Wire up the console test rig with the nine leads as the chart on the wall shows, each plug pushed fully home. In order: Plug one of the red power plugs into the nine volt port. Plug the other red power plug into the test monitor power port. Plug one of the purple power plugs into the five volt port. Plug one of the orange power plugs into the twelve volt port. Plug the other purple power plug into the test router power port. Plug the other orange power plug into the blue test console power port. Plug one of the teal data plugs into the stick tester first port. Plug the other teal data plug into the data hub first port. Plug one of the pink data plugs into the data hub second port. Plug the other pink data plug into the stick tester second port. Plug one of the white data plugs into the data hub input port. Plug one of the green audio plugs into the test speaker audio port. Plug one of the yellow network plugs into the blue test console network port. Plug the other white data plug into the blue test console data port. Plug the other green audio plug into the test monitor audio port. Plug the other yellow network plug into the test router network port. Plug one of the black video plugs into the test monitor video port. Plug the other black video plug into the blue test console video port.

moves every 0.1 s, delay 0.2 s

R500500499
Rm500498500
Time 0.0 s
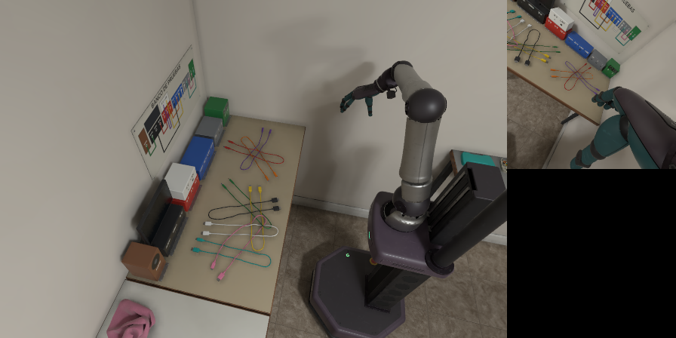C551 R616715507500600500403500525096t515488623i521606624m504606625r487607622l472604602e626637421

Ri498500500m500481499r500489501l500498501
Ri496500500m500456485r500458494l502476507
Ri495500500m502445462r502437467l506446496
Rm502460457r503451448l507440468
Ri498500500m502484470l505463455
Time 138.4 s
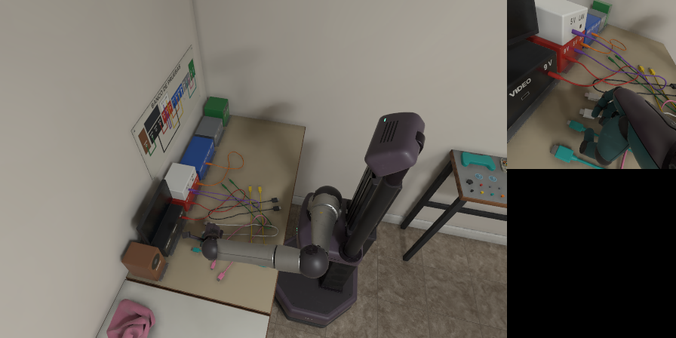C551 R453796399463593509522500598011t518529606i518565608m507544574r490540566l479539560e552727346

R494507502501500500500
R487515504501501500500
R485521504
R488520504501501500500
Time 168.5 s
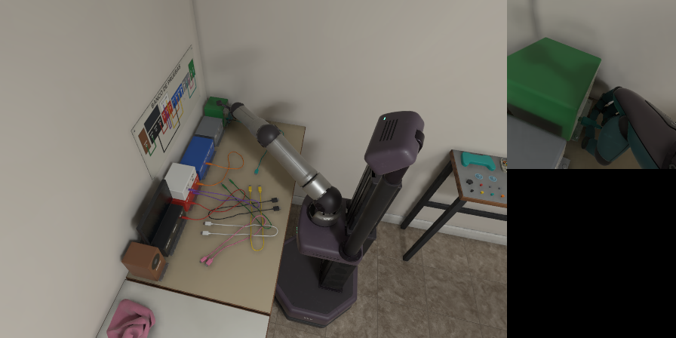C551 R470796583464593509523500597002t518534606i519557608m507545563r490543556l478542551e522721475

R498498499503501499500t504529479i507474478m499500500r499500500
R497499499503501499500t505530478i507472477m500500499r500500499l500500499
R496498499502501499500t505529478i507472476
R495499498501502500500m500500499
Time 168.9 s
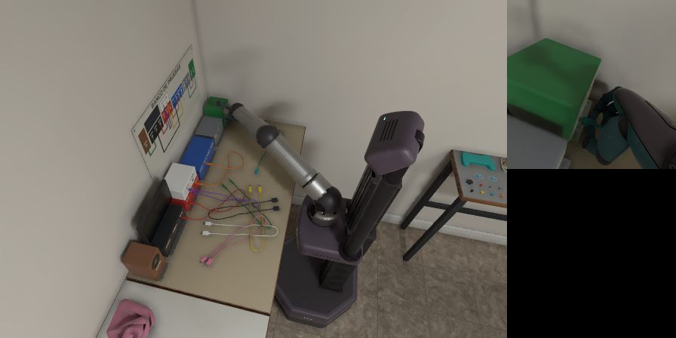C551 R470795583465593511523498597002t517535606i518558608m506545564r490543557l478542552e521721475

R495499498
R494499498500502500500
R493499498500502500500
R493499498500502500500
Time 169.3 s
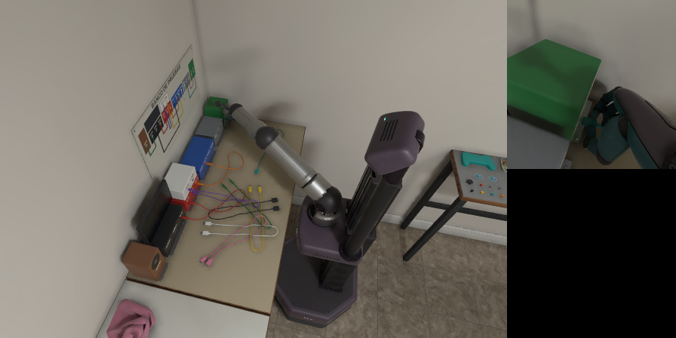C551 R469795583465593512525497597001t516536606i518558609m506545563r490543556l478541551e519722473

R492498498500502500500
R492498498
R491498498501502501500
R490498498501501501500i508470474
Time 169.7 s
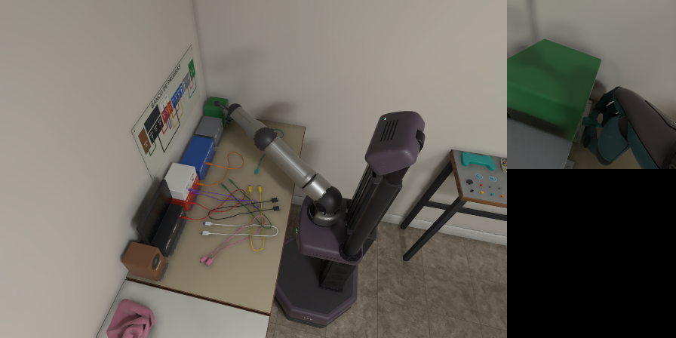C551 R469795583466593513528497596001t516536606i518559609m506545563r490543556l478541551e518723473

R490498498
R490498499
R490498499t508526480i508469473
hold
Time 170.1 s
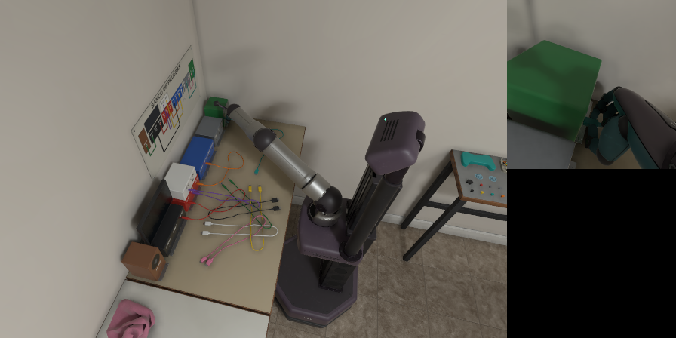C551 R468795583466593514530497595001t514537605i518560609m506545563r490543556l478541551e517724473

R492498498
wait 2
R497498499500495500500t507523484i507472478r500501499
R501498499500492500500t506517490i505478486
R502499499500492500500t502506497i502492496r499500500
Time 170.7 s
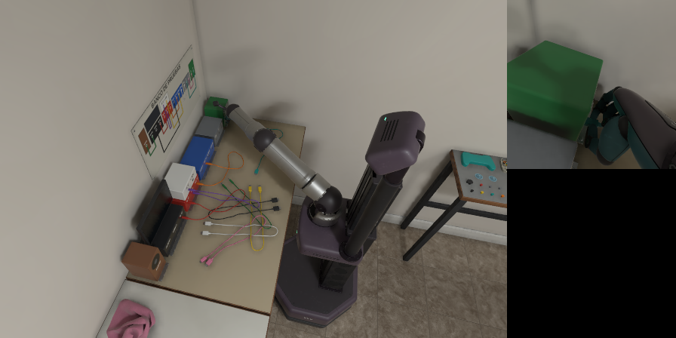C551 R468795583466593514530497595001t514537605i518560609m506545563r490543556l478541551e517725473

Rt500499500i500501500r500499501
Rt499497500i499504500
Rt499495501i499506500
Rt501492501i499507499m500499505r500498503l500499504
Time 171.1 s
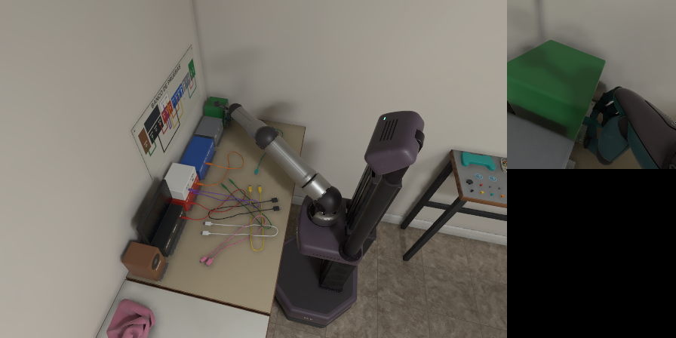C551 R468795583465593511523497597002t515535606i518560609m506545563r490542556l478542551e520722474

Rt502495500i500504499m500498507r500498506l500499503
Ri500501499m500498507l501498506
R502499499501500500500i500499500m500500506
R502499500508500498500t501500500r500500502l500500503
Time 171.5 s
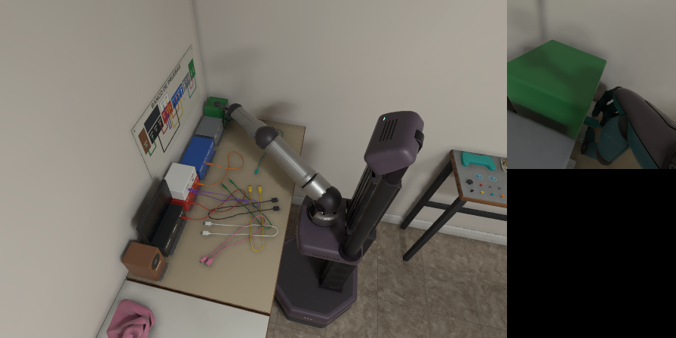C551 R468795583465593511523497597012t516528606i517567608m506543569r490540561l478540554e520722474

R501500500515500497500i500499500m500501503r500500502l500500502
R501501499521500495500r500500502
R501501499524500495500r500500502
R501500499525500495500
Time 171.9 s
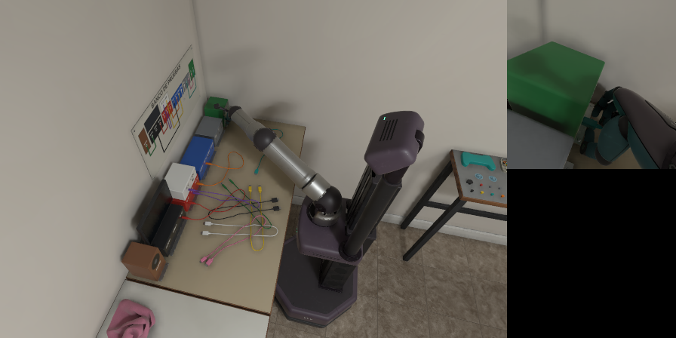C551 R468796584467592520522487597012t517528606i517566608m506543574r490540564l478539559e517722472

R500499499524499495500
R499498499518499496500
Rl500500501
hold
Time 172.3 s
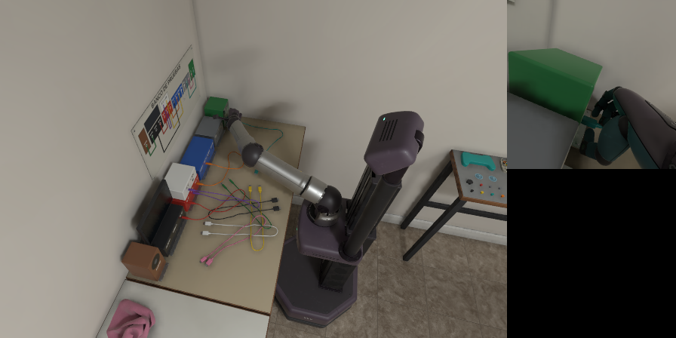C551 R469796585472586543521462590012t517528606i517566608m506544574r490540566l479539559e506732459

Rt500505500i500495500
hold
Ri501495500
Rt500497500i501495500
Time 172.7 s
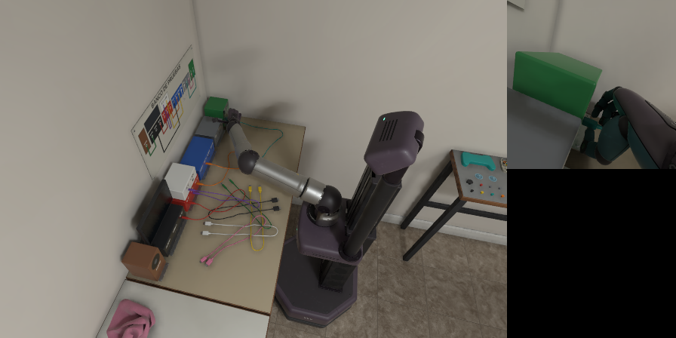C551 R468796585473583548520456588008t517531606i518564608m506544574r490540566l478539560e502738455

Ri501495500
Rt501498500i500499499
Rt501506498i501495497m500500499r500500499l501500498
Rt501512495i502491494m500500497r500500497
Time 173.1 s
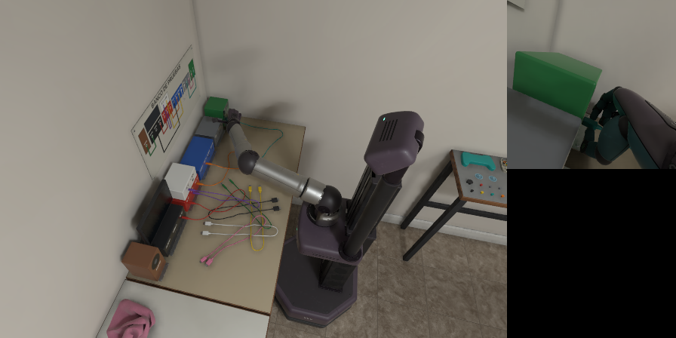C551 R468796585473583548520456588007t517529606i519558608m506544574r490540566l478539560e502738455

Rt501515493i502487492l501500497
Rm500500497r500500497
Rt501514494i500486493m500500497r500500497l501500497
Ri497486492m500500497r500500497
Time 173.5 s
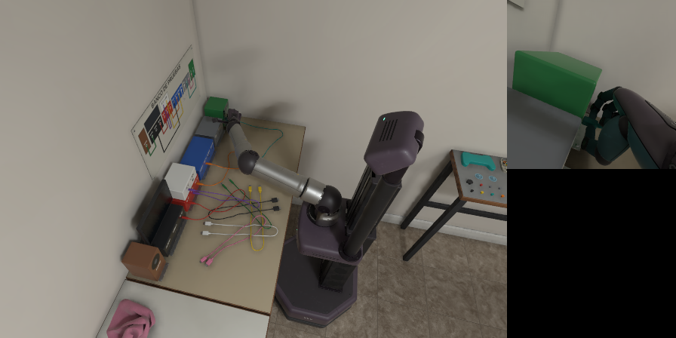C551 R469796585473583548520456588002t518534605i523557607m506544571r490540563l479539557e502738455

Rm500500497r500500497l500500498
Rt503513493m500500497r500500497l500500498
hold
Rm500500497r499501498l500501498
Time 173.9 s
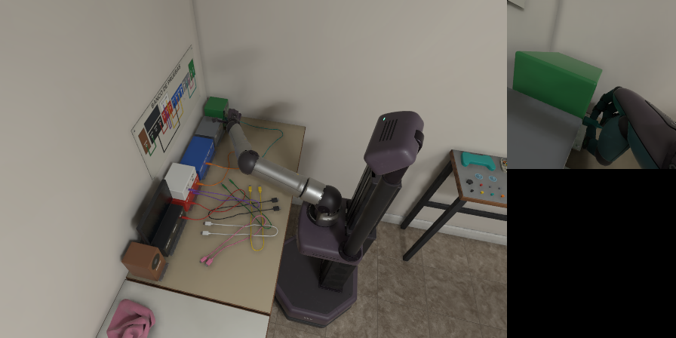C551 R468796585473583548520456588001t517534606i518557608m506544567r491540559l479539554e502738455

R502498499
R503498499
R504498498m500501498r500501499l500501499
R506499498
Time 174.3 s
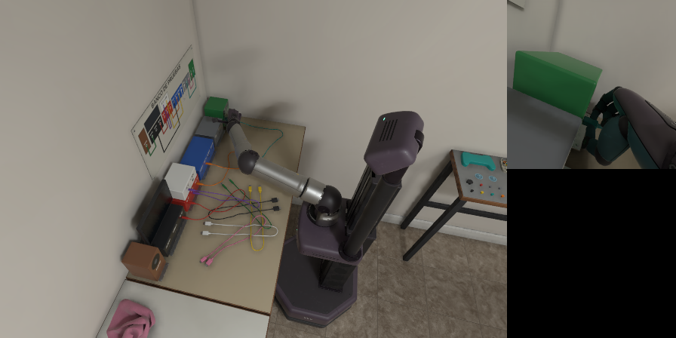C551 R468796585473583548520456588001t518534606i518557608m506544564r490540557l479540552e502738455

R507499498
R508499498i503486491r500502499l500501499
R510498498
R511498498
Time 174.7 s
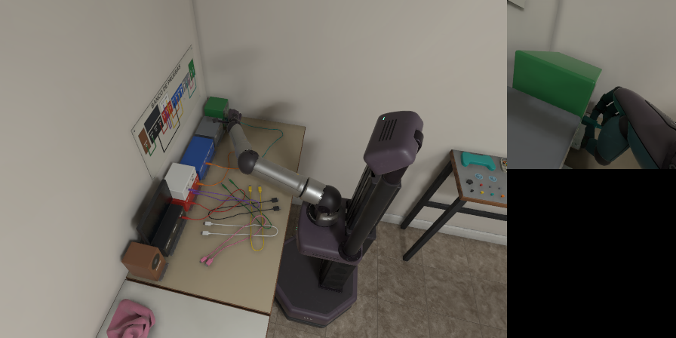C551 R469796585473583548519456588002t519534606i518557608m506545563r490541556l478541551e502738454

R513498497
R513498497
hold
R509498499t497513492
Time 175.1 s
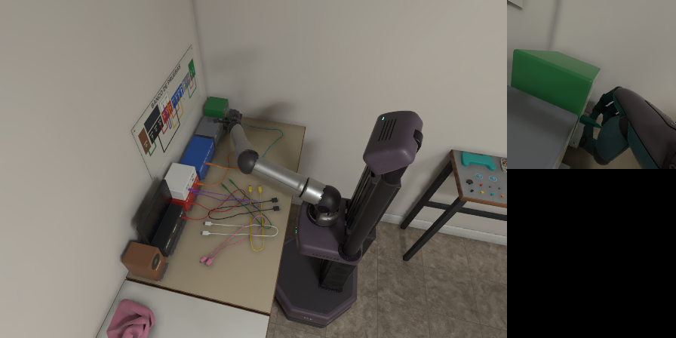C551 R470796584472583548519456588002t522534606i519556608m506545563r490543556l478542551e502737454

hold
hold
hold
R513499502499501501500t497510494i502488492
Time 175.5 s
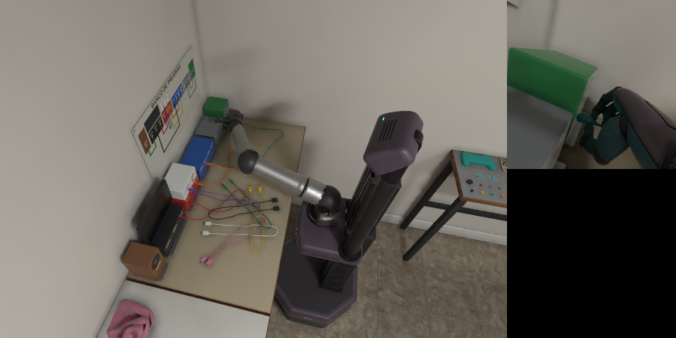C551 R471796584473583548519456588001t521534606i519556608m506545563r490543556l478542551e502736453

R520499506497501501500t497509495i502490493
R523499517493502502500t496508496i501490494
R520499527490502503500t499508497
R513498530489501504500t500505499i500495499
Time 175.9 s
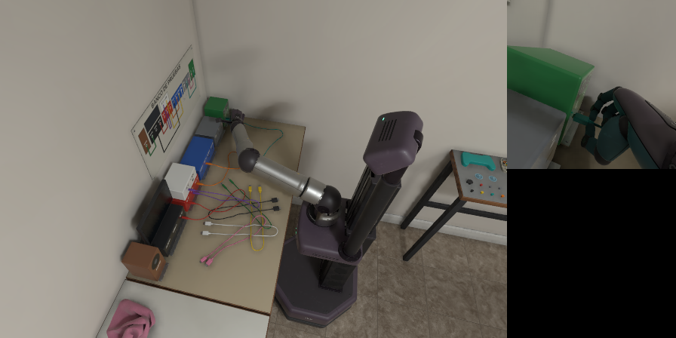C551 R474796585473584547520458588000t519537604i520552605m506545563r490543556l478542551e503735455

R508498526490501503500t500502500i499498500
R505497517t500502500
Rm500500501r500500501l501499501
R501498502499500501500
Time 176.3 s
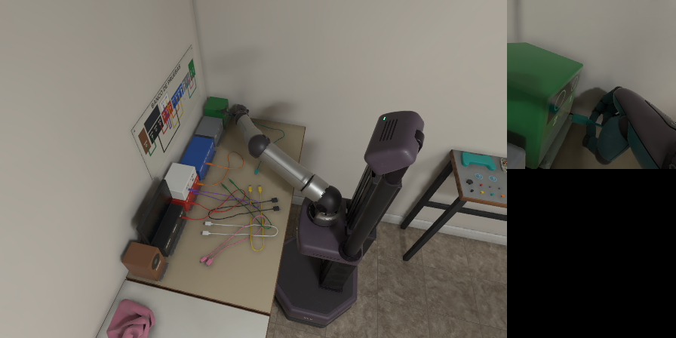C551 R478796594471588537523469592000t518537605i519553607m506545562r490543556l478542551e512728468

Rm500500502
hold
R501499499
R501500499501500500500
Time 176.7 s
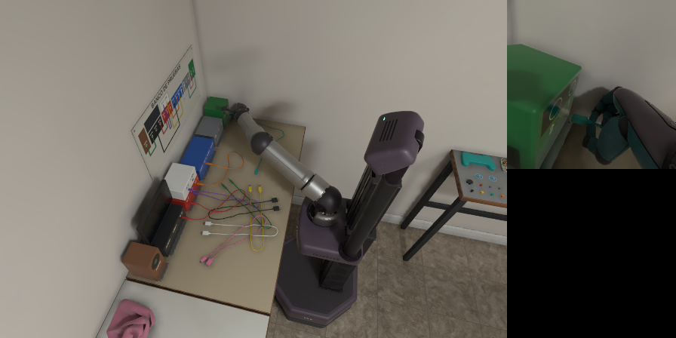C551 R478796595470588536524471593000t518536606i519553607m506545564r490543557l479541552e515728471

R501500499504502501500i500497499r500499501l500500501
R501500498507503502500
R501500498509503502500
R501500498509503502500m500500501
R501499499509503502500
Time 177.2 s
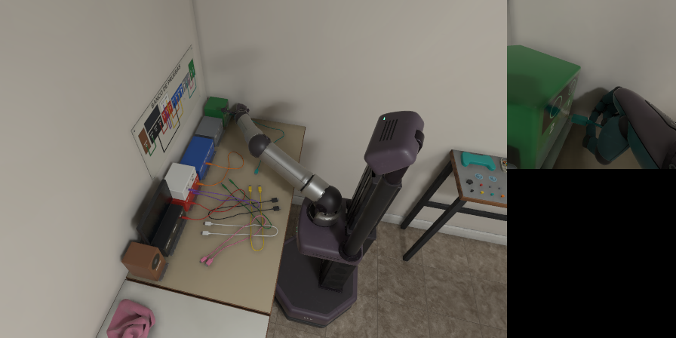C551 R479796595470586540526467591000t518536606i519553607m506545564r490542558l478541552e513729470

R501499499509504502500
R500499499510504502500
R500499499509503501500
hold
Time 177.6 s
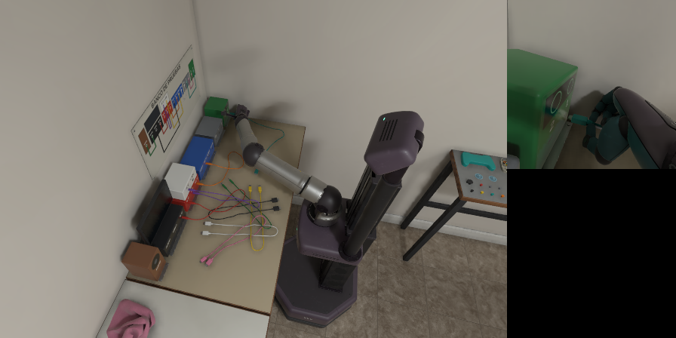C551 R479796595469581549530459586000t518536606i519553607m506545565r490542558l478541552e506737464

R500498499
hold
hold
hold
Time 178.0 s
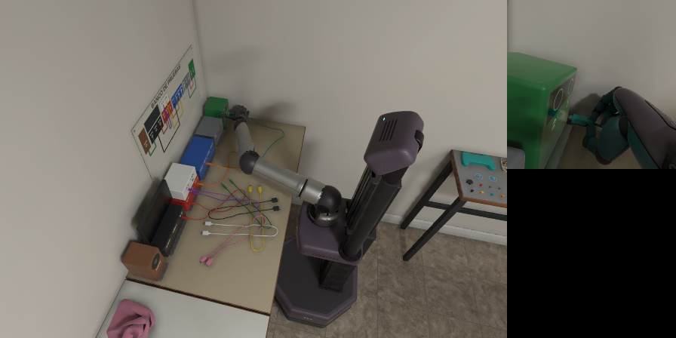C551 R478796595470578555532454583000t518536606i519553607m506545565r490542558l478541552e503745460

R500499500500499502500
R499499500499498503500
R499499500
R498499500
R497499500
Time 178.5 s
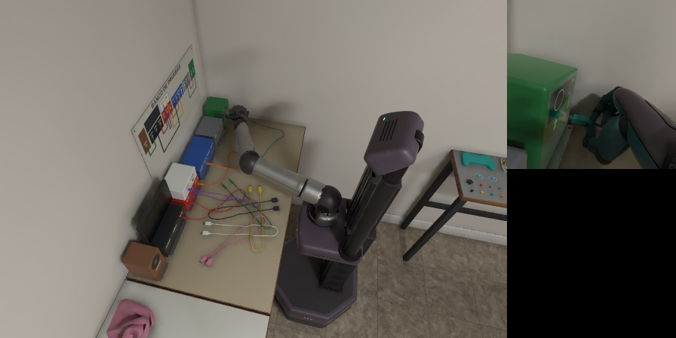C551 R478796595469578555532454583000t518536606i519553607m506545565r490542558l478541552e503745460

R497499500
R498499500500501500500
R498499499
R497498499
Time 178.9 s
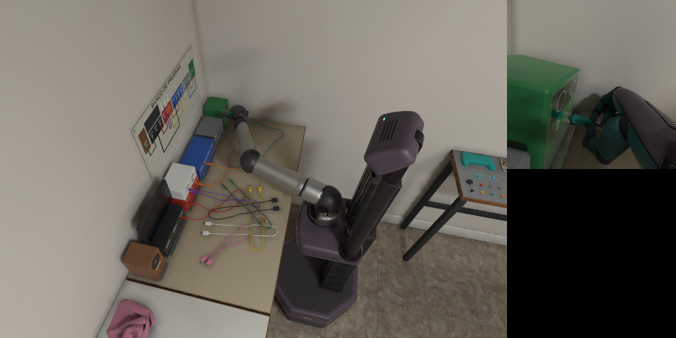C551 R477796595467578554531455584000t518536606i519553607m506545565r490542558l478541552e503744461

R497499499500501500500
hold
R498499499t501504498i501496498m500500499r499501500
Rt501505498i501495498r499501499l500500499
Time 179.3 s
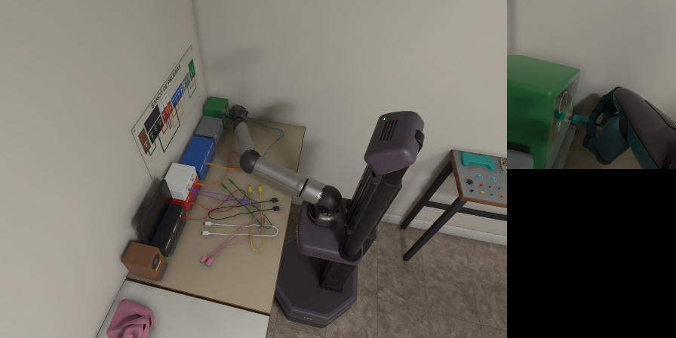C551 R477796596468578554532455583000t517536606i519553607m506545565r490542558l478541552e503745461

Rt501506498i501494497m500500498
Rl500501499
Rt501507497i501493496r500501499
R499499498
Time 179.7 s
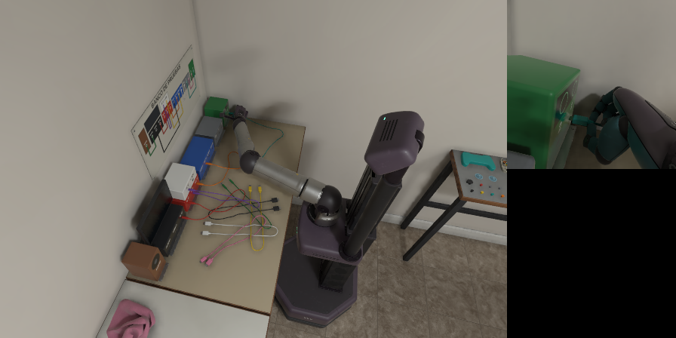C551 R477796596468578554533455583000t517537605i519553607m506545564r490543557l478541552e503745461

R501499498501498500500
R502500499
R503501501
R503501502t501506498i501494497
Rt501503499i501496498
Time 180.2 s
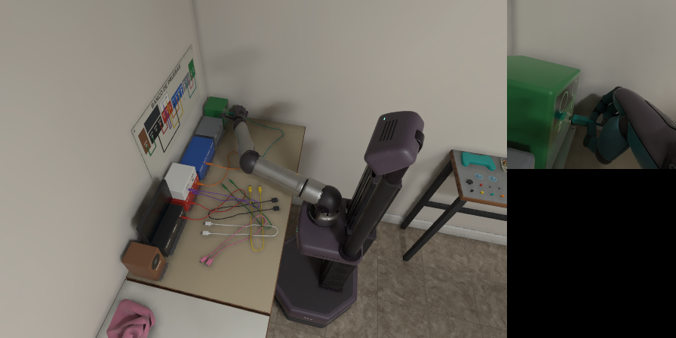C551 R477796595467577554532455583000t517538605i519553607m507545563r490543556l478542551e503745461

Rr500499500
Ri501496498m500500501r500499501l501499501
hold
Rm500500502
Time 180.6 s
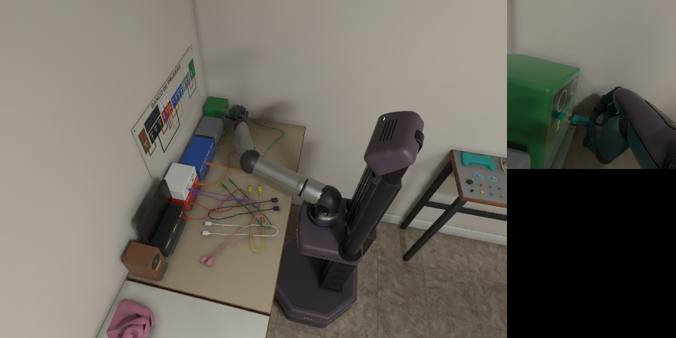C551 R477796596467577554531455583000t517537606i519553608m507545563r490543556l478542551e503745461

hold
R502499499500504501500
R502498498500507501500
R500498498
R498498498500504501500
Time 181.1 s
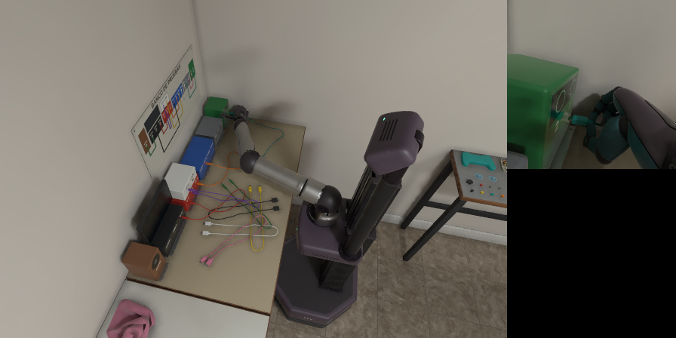C551 R477796596468577555533455583000t517537606i519553608m506545565r490542557l478541552e503745461

R498498499
R498499499
R497499499500501500500
R497499499500502500500
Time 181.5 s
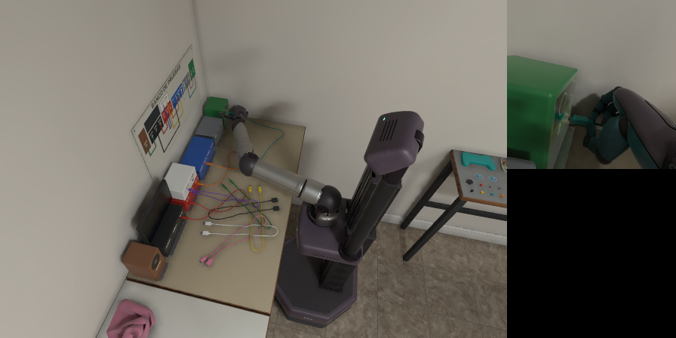C551 R477796596470577556537455581000t517537606i519553608m506545565r490542557l478541552e502748460

R497499499
Rt501504498i501495497m500500499
Rt501505498i501494497r500500499l500500499
Rt501506498m500500498
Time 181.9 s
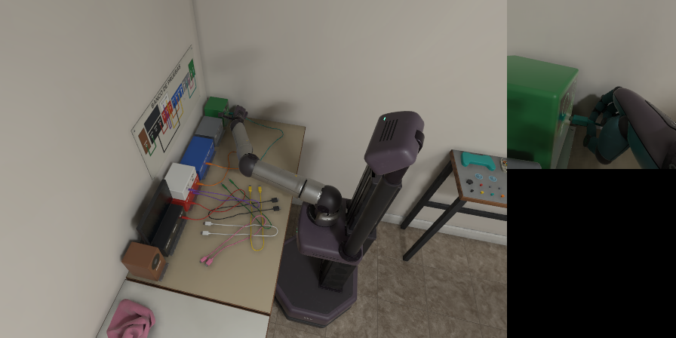C551 R477796596471577557539455581000t517537606i519553608m506545565r490542557l478541552e502749460

Rt502507497i501493496r500501499l500501499
Ri501492496
R498498499t502511494i502489493
Rt502512493i502488492
R497498499500501500500
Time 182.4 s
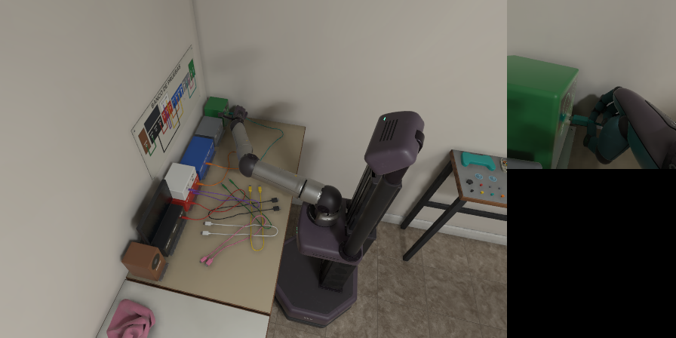C551 R477796596471577557539455581000t517538606i519553608m507545563r490543556l478542551e502750460

R496498499
hold
R495498499501501500500
R495498499501501500500
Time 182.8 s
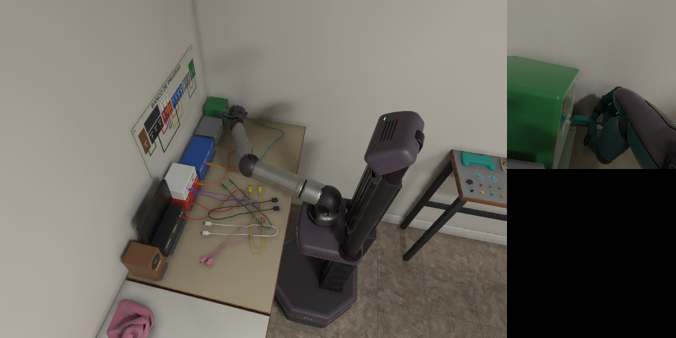C551 R476796596472577557540456580000t517539604i519553607m507545563r490543556l478542551e502750460

R494499498
R494499498500501500500
R494499499500501500500
hold
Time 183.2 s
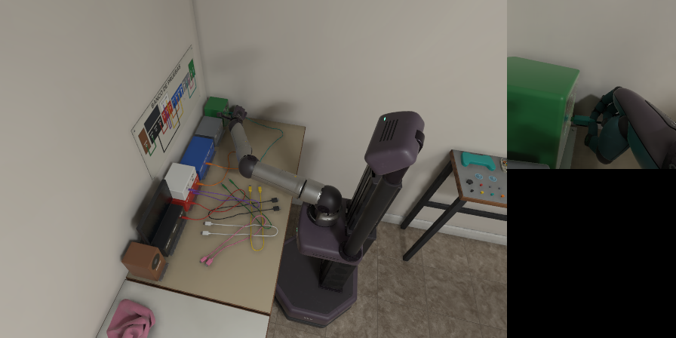C551 R476796596472577558541455579000t516540603i519553607m507545563r490543556l478542551e502751459

R494498499t502508496i502490495m500501500
R494498498500500500500
hold
Rt502509496i502489494
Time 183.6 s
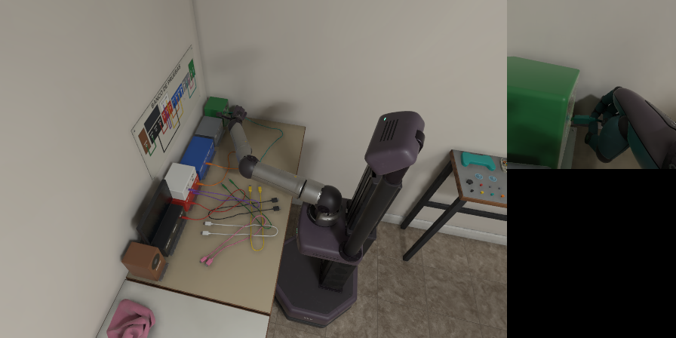C551 R476796596473577558542455579000t517542603i520550606m507545563r490543556l478542551e502752460

hold
hold
R494500499t503509495
R494501499
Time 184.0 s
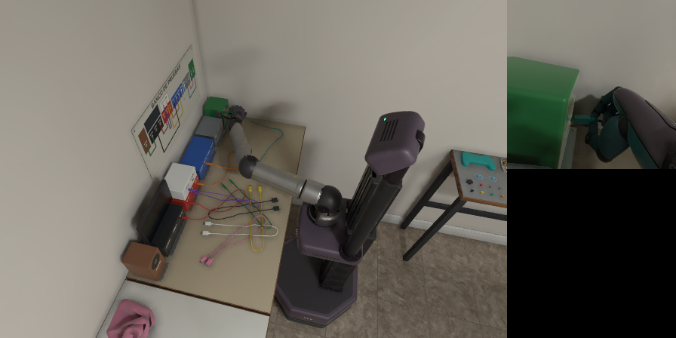C551 R476796596474577558543455579000t516542604i520551607m507545563r490543556l478542551e502752460

R494502499
hold
R493501499
R493501499
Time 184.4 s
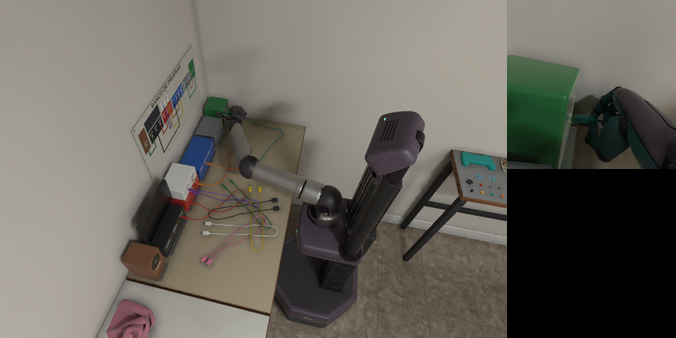C551 R476797596474577558543455579000t516542604i520551607m507545563r490543556l478542551e502752460

hold
R493500499
hold
R493499498
